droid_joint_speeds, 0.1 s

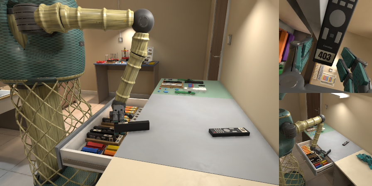R joints 93 -10 6 114 88 93 -69, 486 -333 823, 22 -97 -5, 1 -5 100, 66. Torso joints 757. Base. Camera 659 -1016 1214, -10 94 -31, 99 10 -1

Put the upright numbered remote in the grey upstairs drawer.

[0.27, 0.12, 0.25, 0.33, -0.21, -0.35, 0.05, 0.41, 0.001, 0.000, 0.000, 0.00]
